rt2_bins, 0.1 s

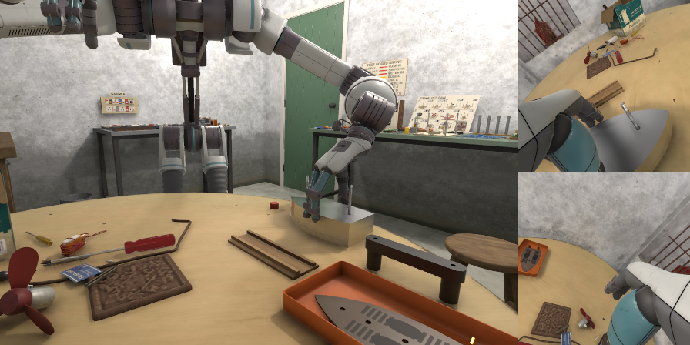R 613 -211 422, 0 0 -100, 100 0 0, 119, tips 21 -14 152, 30 130 154, 6 130 155. L 603 289 60, -1 -1 -100, -44 90 -1, 118, tips 22 10 153, 30 -129 154, 6 -128 155. Base. Camera 1236 -54 291, -95 25 -21, 25 97 0

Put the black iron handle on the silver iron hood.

0 128 128 128 128 128 128 0 128 128 128 128 128 128 128 128 128 128 128 140 128 128 128 35 128 125 128 128 128 128 128 131 128 128 128 128
